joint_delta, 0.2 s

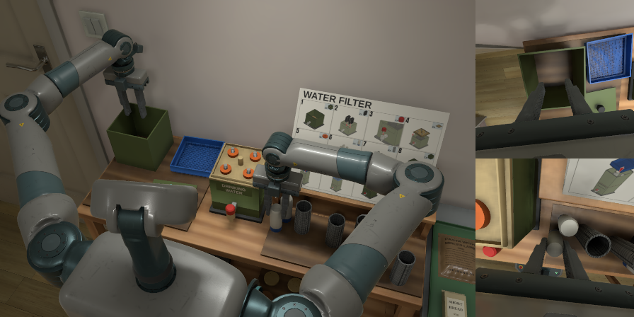R joints 91 27 -97 112 -92 83 -97, 533 -71 90, 0 0 -100, 4 -100 0, 35. L joints 99 51 -94 71 -86 94 -157, 697 468 198, 0 0 -100, 6 -100 0, 46. Torso joints 748. Base. Camera -257 -295 1175, 64 27 -72, 35 -94 -4

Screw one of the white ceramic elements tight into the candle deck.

R538501528501548529497465 L500501500501500500500500 B500500500
